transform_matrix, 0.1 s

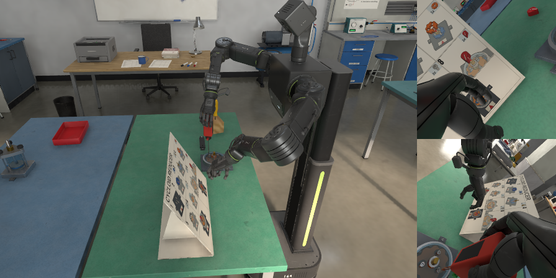R 416 -42 229, 6 -1 -100, 25 97 0, 36, tips 12 9 104, 19 57 105, 4 58 105, -10 58 102, -23 54 92. L 397 185 89, 0 0 -100, -98 19 0, 42, tips 12 -12 104, 20 -67 105, 5 -67 105, -8 -34 55, -18 -33 50. Base. Camera 520 1141 854, -7 -86 -51, -100 8 0
right matrix: -0.967 0.246 0.058 0.416 0.246 0.969 -0.010 -0.042 -0.059 0.005 -0.998 0.229; gripper: 0.036; thumb: 0.012 0.009 0.104; index: 0.019 0.057 0.105; middle: 0.004 0.058 0.105; ring: -0.010 0.058 0.102; little: -0.023 0.054 0.092
left matrix: -0.186 -0.982 -0.003 0.397 -0.982 0.186 -0.002 0.185 0.003 0.002 -1.000 0.089; gripper: 0.042; thumb: 0.012 -0.012 0.104; index: 0.020 -0.067 0.105; middle: 0.005 -0.067 0.105; ring: -0.008 -0.034 0.055; little: -0.018 -0.033 0.050
base: 0.000 0.000 0.000

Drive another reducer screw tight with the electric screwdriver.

right matrix: -0.967 0.246 0.060 0.417 0.246 0.969 -0.009 -0.041 -0.060 0.006 -0.998 0.228; gripper: 0.021; thumb: 0.014 0.045 0.095; index: 0.018 0.040 0.099; middle: 0.003 0.048 0.101; ring: -0.010 0.052 0.100
left matrix: -0.186 -0.982 -0.002 0.397 -0.982 0.186 -0.002 0.185 0.002 0.002 -1.000 0.089; middle: 0.005 -0.066 0.105; little: -0.017 -0.033 0.050
